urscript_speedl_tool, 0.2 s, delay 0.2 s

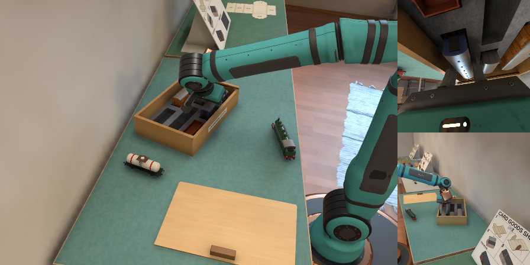R 58 634 937, 29 81 51, -87 0 49, 33. Camera 684, 1 63 78, 100 -1 0

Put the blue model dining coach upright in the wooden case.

speedl(in_tool([0.001, 0.000, 0.003, 0.00, 0.00, 0.00]), a=5)
rq_move(200)
